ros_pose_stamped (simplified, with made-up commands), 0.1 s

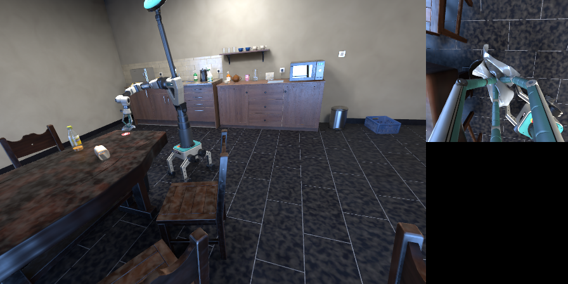R 504 -333 737, 13 -4 -99, -99 9 -13, 4, tips 0 -6 198, 8 8 199, -8 1 198. Base. Camera 1258 1804 1375, -62 -67 -41, -70 71 -9
pose: {position: {x: 0.5037, y: -0.3334, z: 0.7365}, orientation: {x: -0.672, y: 0.737, z: -0.057, w: 0.033}}
gripper: {position: 0.0039}
thumb: {thumb_x: 0.0000, thumb_y: -0.0057, thumb_z: 0.1982}
index: {index_x: 0.0079, index_y: 0.0078, index_z: 0.1995}
middle: {middle_x: -0.0082, middle_y: 0.0006, middle_z: 0.1981}
base: {forward: 0.0000, left: 0.0000, turn_left: 0.000}

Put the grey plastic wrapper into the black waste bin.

pose: {position: {x: 0.4943, y: -0.3085, z: 0.6788}, orientation: {x: -0.685, y: 0.725, z: -0.060, w: 0.036}}
gripper: {position: 0.0000}
thumb: {thumb_x: 0.0000, thumb_y: 0.0022, thumb_z: 0.1956}
index: {index_x: -0.0048, index_y: -0.0032, index_z: 0.1936}
middle: {middle_x: 0.0046, middle_y: -0.0027, middle_z: 0.1934}
base: {forward: 0.0000, left: -0.0001, turn_left: 0.000}
